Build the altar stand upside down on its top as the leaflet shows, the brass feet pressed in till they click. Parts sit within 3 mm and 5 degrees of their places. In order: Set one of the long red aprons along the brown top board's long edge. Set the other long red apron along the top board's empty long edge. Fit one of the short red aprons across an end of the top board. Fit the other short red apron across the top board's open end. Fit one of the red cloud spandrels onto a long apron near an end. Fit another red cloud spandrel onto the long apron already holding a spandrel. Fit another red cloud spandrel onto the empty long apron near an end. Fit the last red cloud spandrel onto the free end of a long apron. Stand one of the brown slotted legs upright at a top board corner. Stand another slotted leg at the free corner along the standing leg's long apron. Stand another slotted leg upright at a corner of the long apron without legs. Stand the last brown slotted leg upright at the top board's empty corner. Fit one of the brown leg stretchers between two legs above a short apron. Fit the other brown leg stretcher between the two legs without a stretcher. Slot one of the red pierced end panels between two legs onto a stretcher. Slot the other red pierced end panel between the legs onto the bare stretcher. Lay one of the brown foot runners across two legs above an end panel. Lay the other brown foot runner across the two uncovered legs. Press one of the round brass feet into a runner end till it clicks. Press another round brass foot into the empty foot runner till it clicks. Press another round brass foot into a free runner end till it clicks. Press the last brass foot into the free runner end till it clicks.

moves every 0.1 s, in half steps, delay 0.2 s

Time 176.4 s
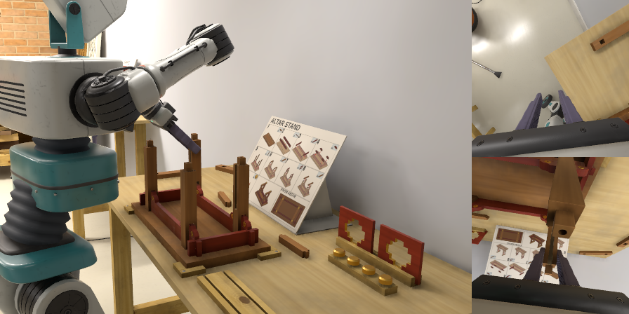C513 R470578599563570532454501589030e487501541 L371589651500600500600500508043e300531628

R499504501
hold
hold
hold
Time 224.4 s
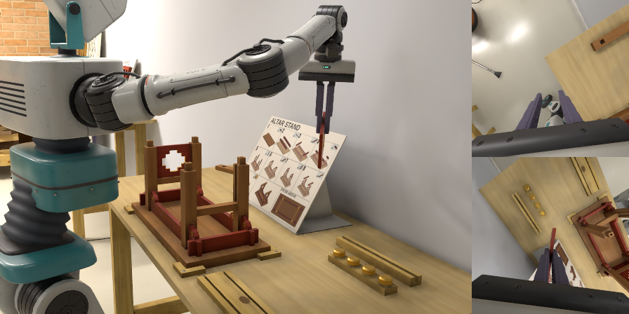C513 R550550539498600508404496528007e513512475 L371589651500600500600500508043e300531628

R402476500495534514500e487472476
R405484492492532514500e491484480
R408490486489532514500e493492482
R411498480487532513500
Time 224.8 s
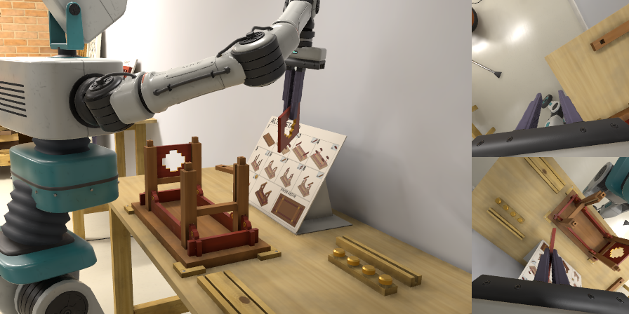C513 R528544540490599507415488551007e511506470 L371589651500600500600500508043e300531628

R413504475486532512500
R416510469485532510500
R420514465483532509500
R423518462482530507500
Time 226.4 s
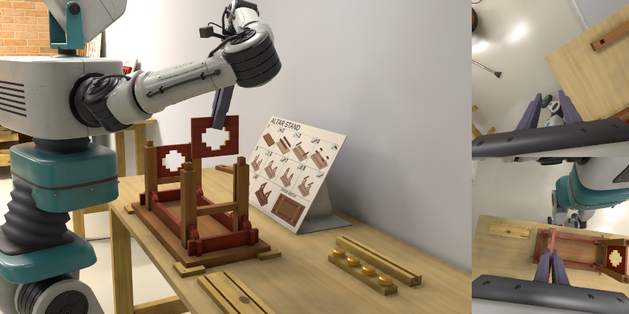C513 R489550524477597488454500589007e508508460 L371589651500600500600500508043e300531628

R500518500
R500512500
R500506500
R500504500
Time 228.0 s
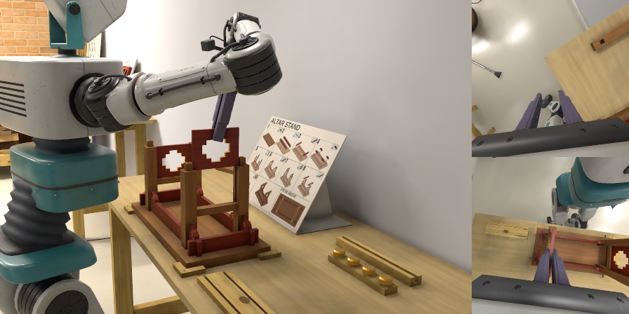C513 R489557524476596488454500589007e509510460 L371589651500600500600500508043e300531628

hold
R500522500
R500542500
R500550500
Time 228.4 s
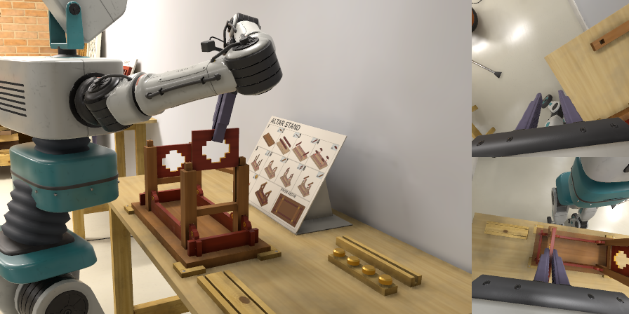C513 R489559524476596488454500589007e509511459 L371589651500600500600500508043e300531628

R500548500
R500548500
R500548500
R500548500
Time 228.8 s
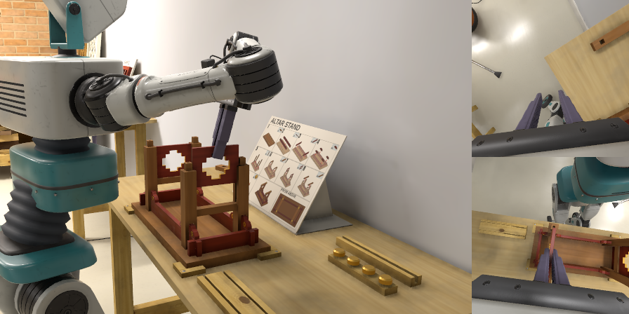C513 R489570524476596488454500589007e509515458 L371589651500600500600500508043e300531628

R500544500e500508497
R500530500e499500499
R500514500
R500508500
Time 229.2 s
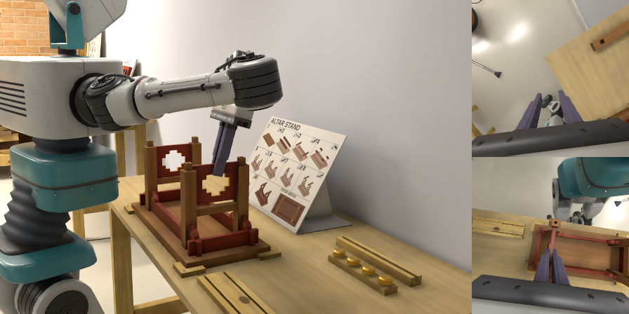C513 R489579524476596488454500589007e509517457 L371589651500600500600500508043e300531628

R500506500
R500504500
hold
hold
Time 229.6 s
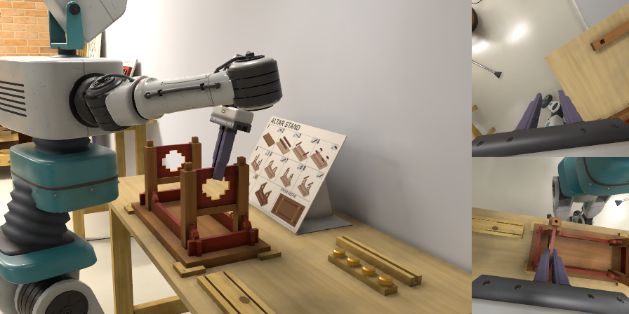C513 R489580524477596488454500589007e509518457 L370589651500600500600500508043e300531628

R500502500499500501514
hold
hold
hold
hold
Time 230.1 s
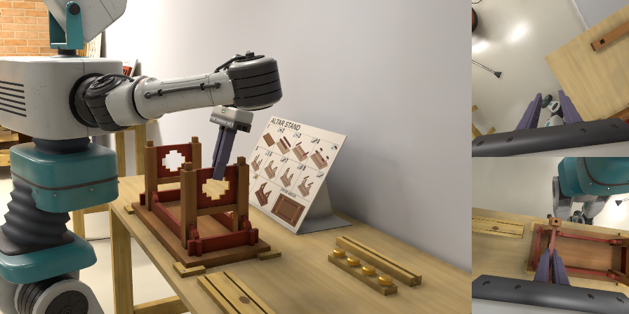C513 R489580524476596488454500589021e510518458 L371589651500600500600500508043e300531628

hold
hold
R506480503
R511458505
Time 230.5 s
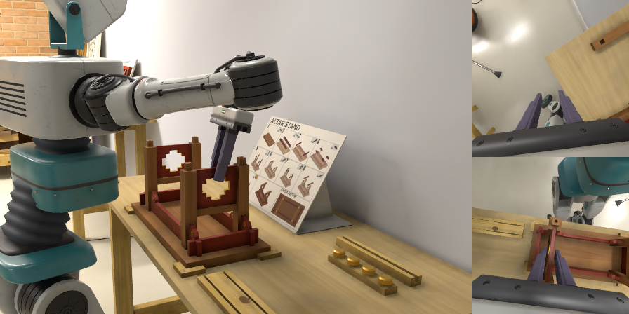C513 R489580524476596488454500589021e510518458 L371589651500600500600500508043e300531628

R511450505
R509450506
R506452503
R501458501
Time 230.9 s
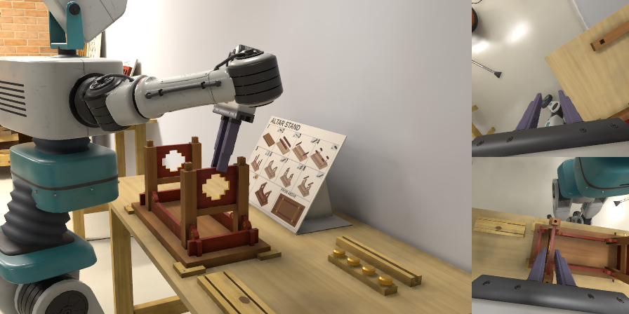C513 R491572525476596488454500589021e510515459 L371589651500600500600500508043e300531628

R500474500
hold
hold
hold
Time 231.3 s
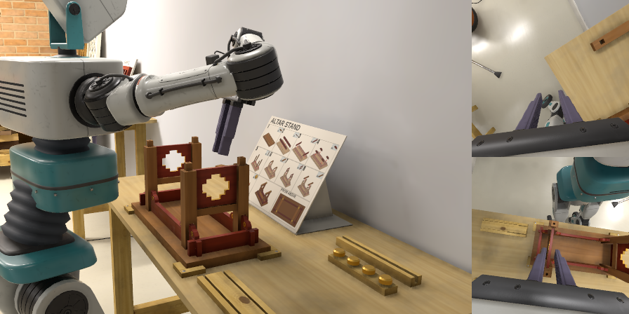C513 R491564525476596488454500589021e509513460 L371589651500600500600500508043e300531628

B502500495
B508500482
L503500500 B516499465
R503502500 B522499450
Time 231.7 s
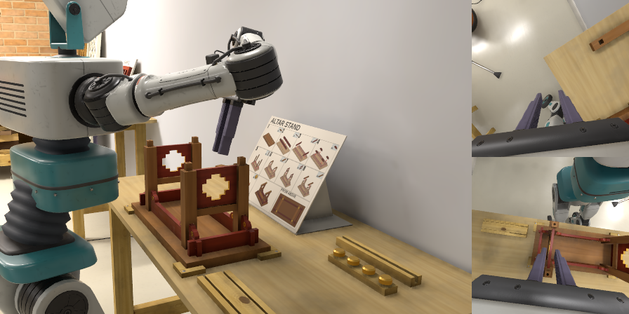C513 R492564524476596488456500590021e509513458 L374589653500600500600500505043e303531631

L504500501 B526499441
B526499440
B524499446
B518499458
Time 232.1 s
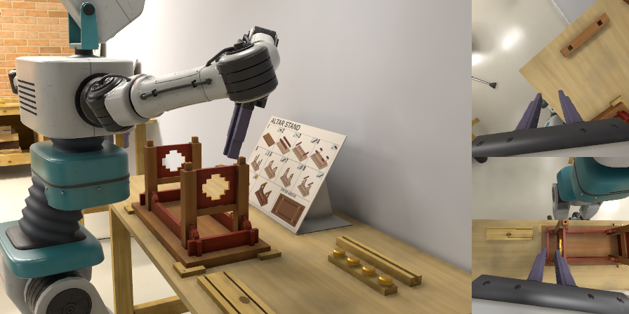C513 R500564513474596492472500596021e505513445 L405589660500600500599500488043e331531651

B511499475
B503500490
L496500500 B497500490
B494500479
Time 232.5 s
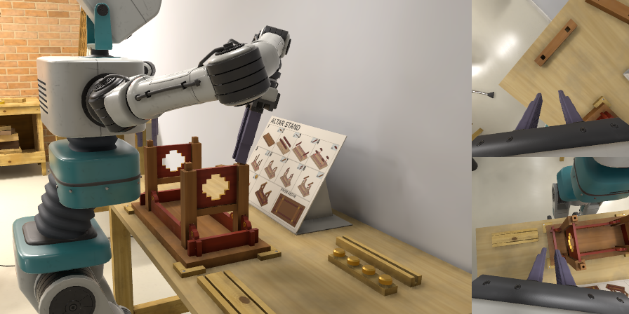C513 R503564507473596495480500598021e502513439 L422589661499600500598501480043e347531659

B492500465
L503498499 B491500453
L503500499 B489501443
B487501435
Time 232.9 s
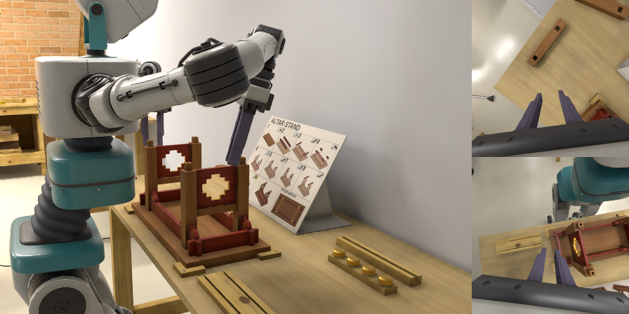C513 R497564496473596497490500600021e489513428 L431589657500600500595500470043e357531662

R498500499 B486501430
R499500498 B485501427
B485501426
L500500500 B486501429
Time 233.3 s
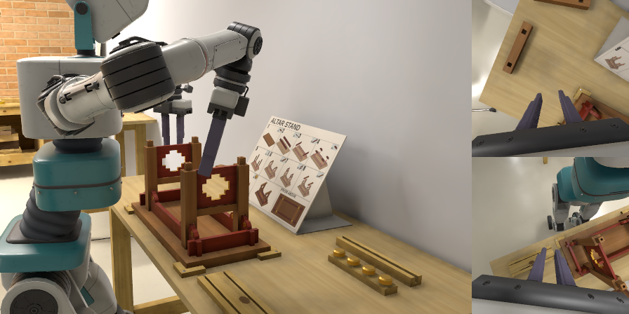C513 R481564474473596503511500599021e459513410 L451589646500600500587500451043e380531667

B487501434
B488501440
B490501449
B492500460
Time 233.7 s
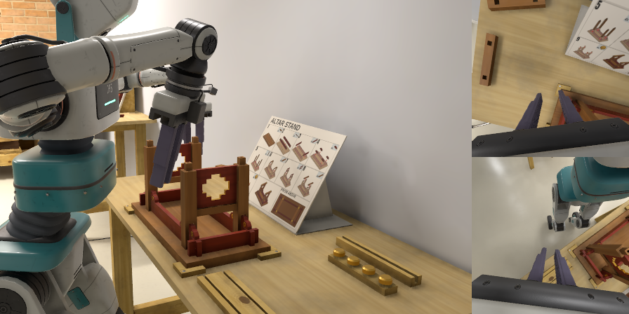C513 R462564457475596509532500595021e427513398 L468589631500600500575500434043e403531666

R502500502 L500500502 B494500473
B497500486
R502500502 L498500502
R502500502
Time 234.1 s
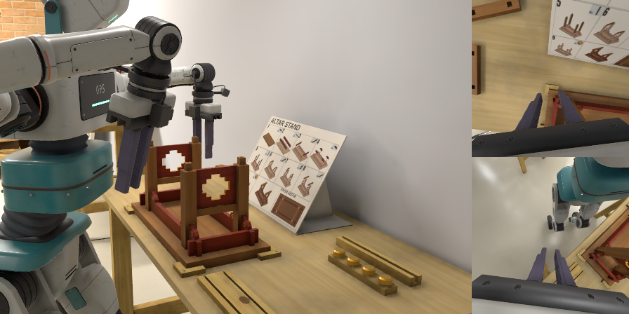C513 R452564451476596511540500592021e412513395 L474589624500600501569500427043e412531665

hold
hold
L504504514500492500540
L508508529500482500540
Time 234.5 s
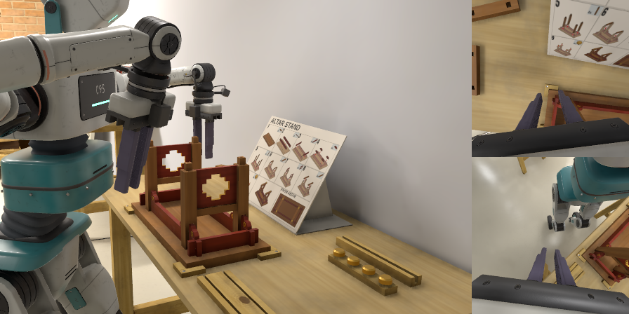C513 R453564451475596511540500592021e413513396 L474589624500600500569500427043e412531665

L512512545500474500540
L515516555500468500540
L515518559500466500540
L515516561500466500539
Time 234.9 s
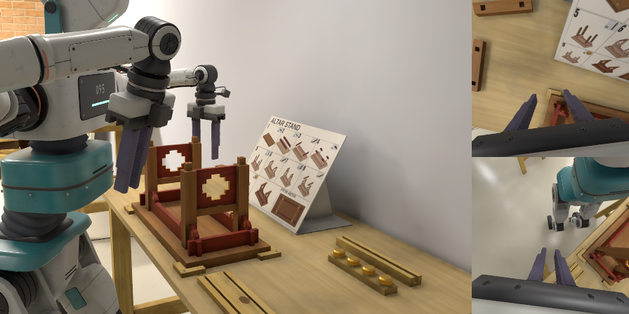C513 R453564451475596511540500592021e413513396 L477592633500600500581500441083e409532665

L515516561502466500500
L515516559502466498500
L515516559500464498500
L515516561500464500500
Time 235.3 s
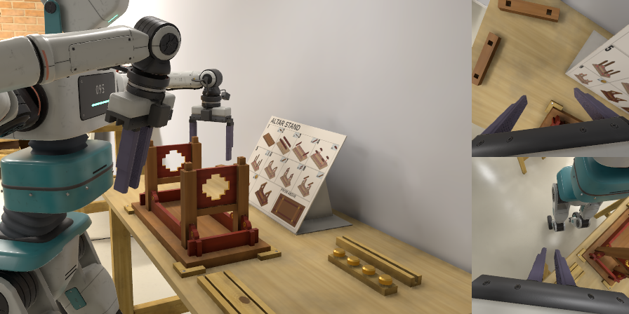C513 R453564451475596511540500592021e413513396 L480596646500600500594500465122e407532665

L515516561502466500500
L515518559502466500500
L515516559502466500500
L515516561500466500500
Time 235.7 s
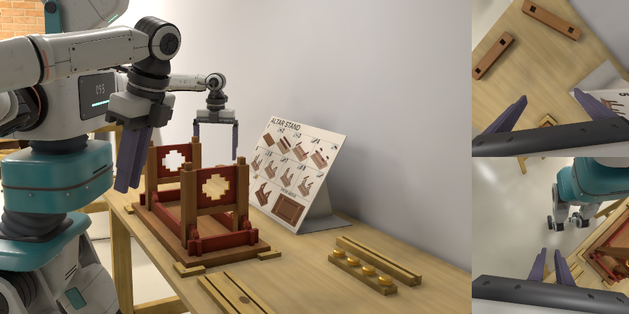C513 R453564451475596511540500592021e413513396 L483599660500600500600500491122e409531665

L515516561500466498500
L515516559502466498500
L515516559502466500500
L517516560502466500500
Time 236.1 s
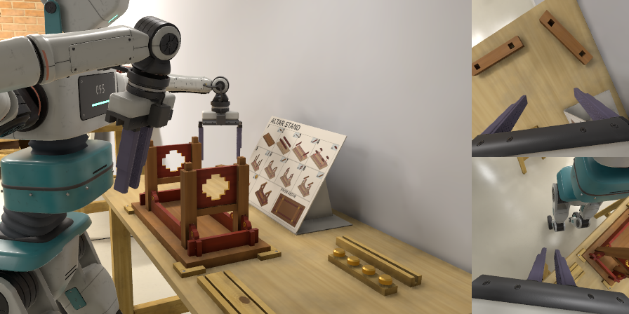C513 R452564451475596511540500592021e413513396 L487603673500600499598500518122e412531665

L515516561502466500500
L515518559502466500500
L515518559502466500500
L515516559502466498500
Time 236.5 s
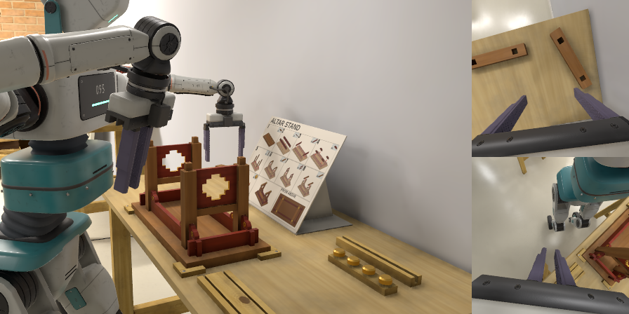C513 R452564451475596511540500592021e413513396 L490607686499600500590501543122e419531664

L515516561502466498500
Re500500500 L515516559502468500500e556500483
L514512547502474500500
L510506533502480500500
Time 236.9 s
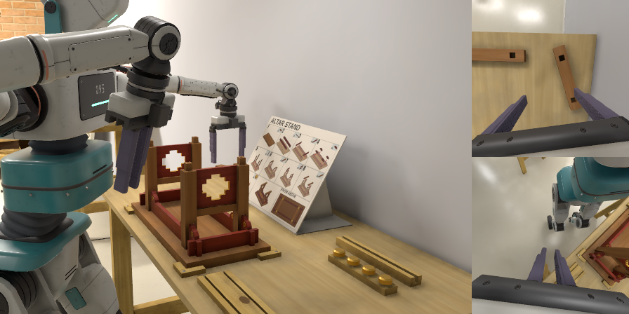C513 R452564451475596511540500592021e413513396 L493611699499600499576501565122e430532661

L504506518
L503502506
hold
hold
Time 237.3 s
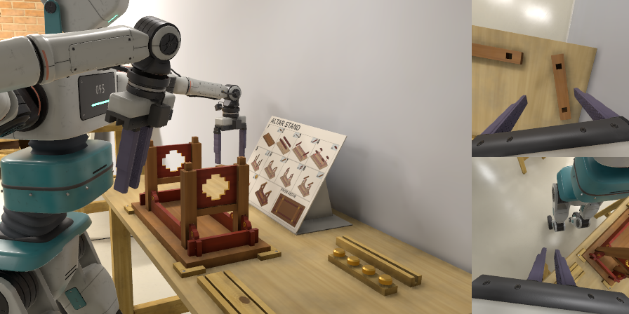C513 R453564451475596511540500592021e413513396 L495612704499600500570501572122e437533658

L500514502500498498500
L498530502
L500540502
L500544500
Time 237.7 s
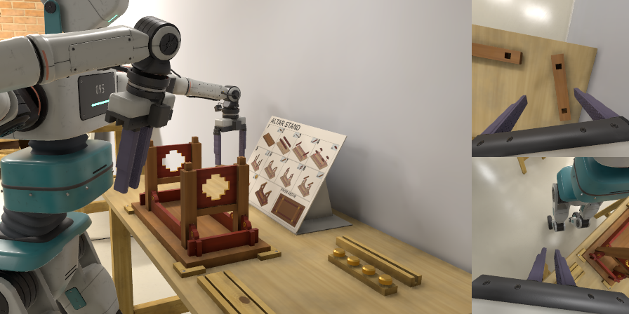C513 R452564451475596511540500592021e413513396 L494615704500600500569500572122e437534658

L500544500
L500540502
L500524500
L500508500
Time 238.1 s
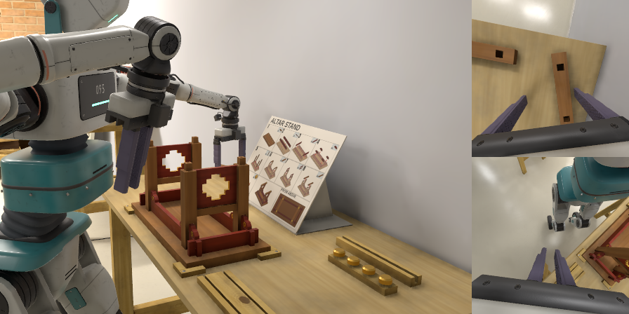C513 R452564451475596511540500592021e413513396 L495624704500600500569500572122e440538656

hold
L500500500500500500460
L500500500500500500460
L500500500500500500460
hold
L500500500500500500460
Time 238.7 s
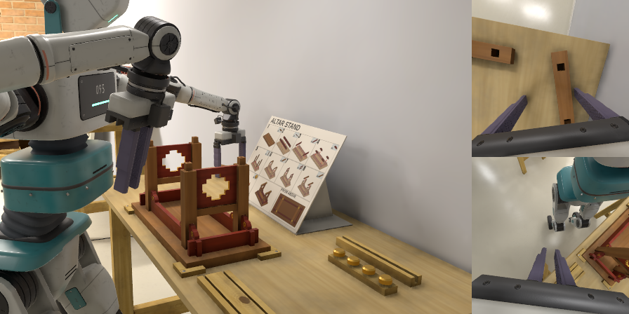C513 R453564451475596511540500592021e413513396 L495625704500600500569500572122e440538656

L500500500500500500460
L500500500500500500460
L500500500500500500460
L500500500500500500460
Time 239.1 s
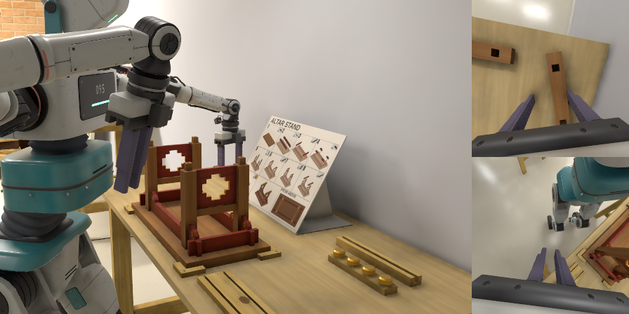C513 R453564451475596511540500592021e413513396 L495625704500600500569500572082e440538656

L500500500500500500460
L498500500500500500460
hold
L500500500
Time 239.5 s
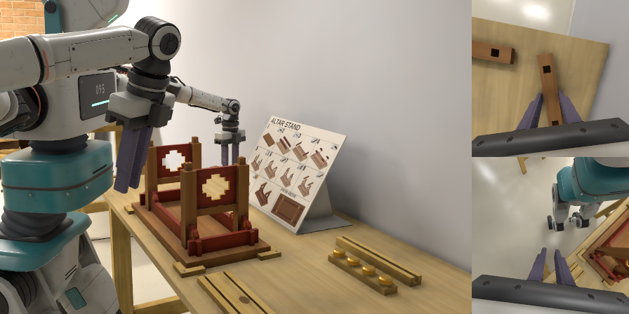C513 R453564451475596511540500592021e413513396 L495625704500600500569500572035e440538656

hold
hold
L500476500
L500448496500502500500
L499426476500514500500
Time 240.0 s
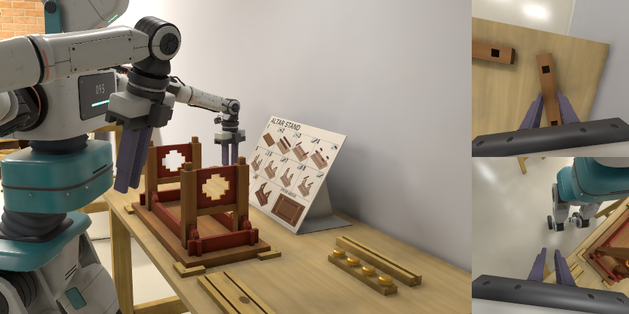C513 R453564451475596511540500592021e413513396 L495624704500600500569500572035e439537656

L498418452500524500500
L498422432500528500500
L496432418498530500500
L497442408498530502500
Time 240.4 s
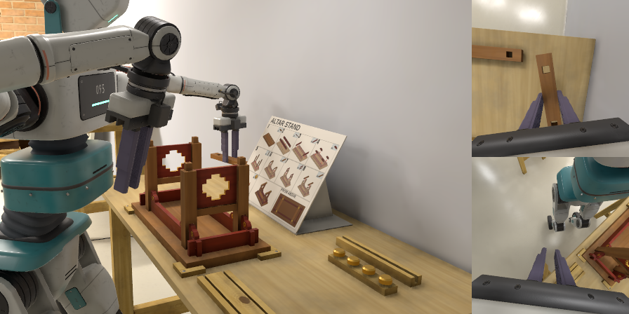C513 R452564451475596511540500592021e413513396 L494607695501600501579499561035e426531662

L496448404498530502500
L496450402498530502500
L496452402496530502500
L498456400496530502500
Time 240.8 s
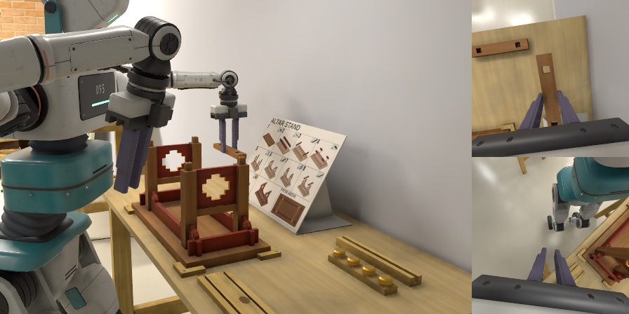C513 R453564451475596511540500592021e413513396 L494594674501600502591499541035e419530664

L498460398498530502500
L497460396498530502500
L497462396496530500500
L497464396496530500500
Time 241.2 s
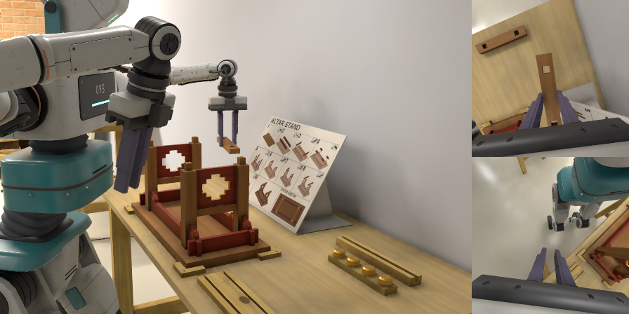C513 R452564451475596511540500592021e413513396 L493585652501600501598499520035e419530664

L497464396498530502500
Re500502500 L497466394498532502500e543480487
L497468394498530502500
L497466396498530500500
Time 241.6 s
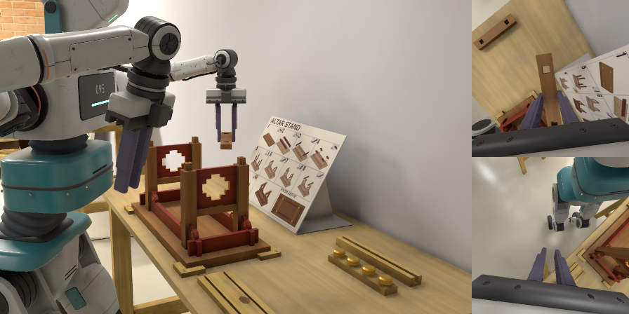C513 R453564451475596511540500592021e413513396 L492577630500600501600500496035e427527662

L495470396498530502500
L497470396498530500500
L497470396498530500500
L497472396498530500500
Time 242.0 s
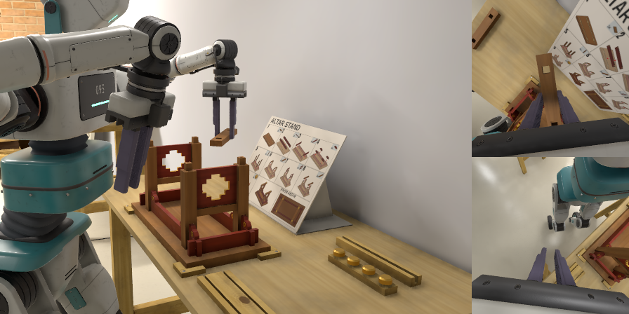C513 R453564451475596511540500592021e413513396 L492570607500600500596500473035e439522656

L497474396498530500500e563466452
L495476396500530500500
L497474394500528500500
L497476394498528500500
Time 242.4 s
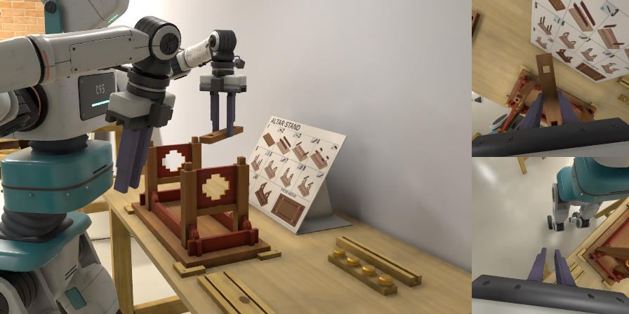C513 R453564451475596511540500592021e413513396 L491564583500600501588500452035e453515646

L497480394498530500500
L497482394498530500500e551472421
L497484394498530500500e544472416
L497488394498530500500e540480415
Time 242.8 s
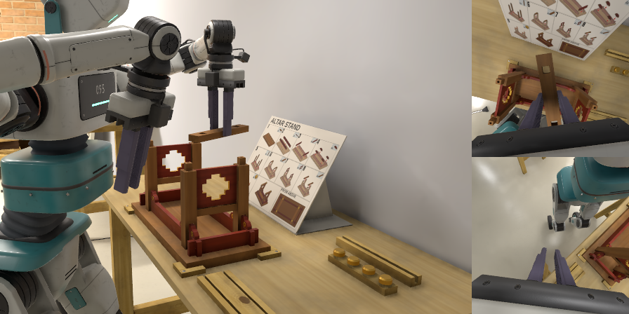C513 R453564451475596511540500592021e413513396 L490559560500600501575501433035e467509628

L497492394498530500500e537486409
L497500394498530498500e531490408
L498510398498528498500
L497524424500522498500
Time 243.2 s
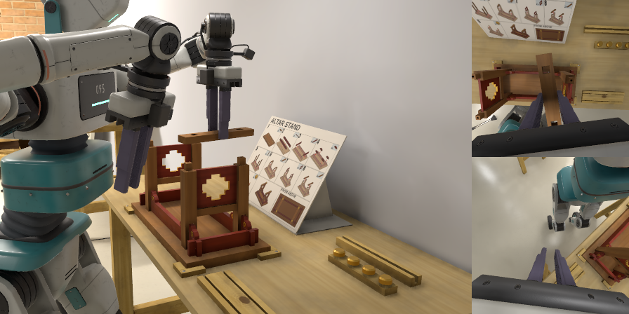C513 R453564451475596511540500592021e413513396 L489558536499600500557501418035e475505608

L498530454498516500500
L500520482498510500500
hold
L500500500
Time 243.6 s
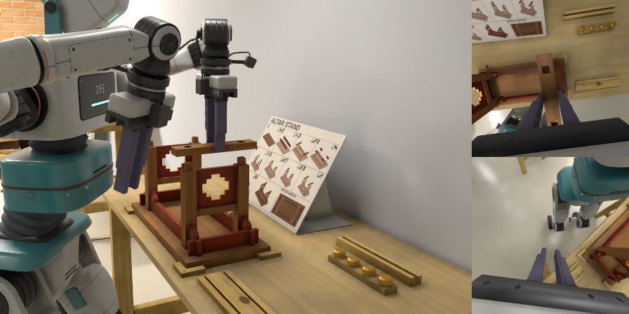C513 R453564451475596511540500592021e413513396 L489563524499600500546500411035e478507597

hold
L500502500
L502512502
L502520502
L502518502
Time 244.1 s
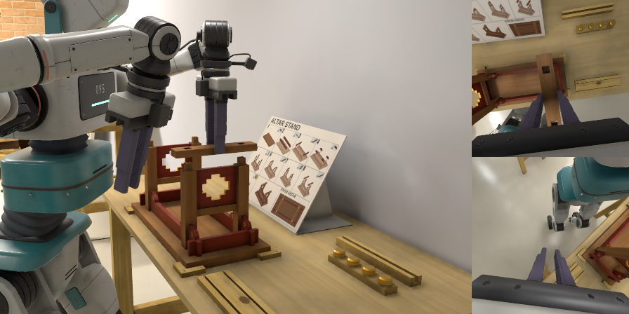C513 R453564451475596511540500592021e413513396 L489563524500600500546500411035e478508598

L502512500
L500506500
L500504500
hold
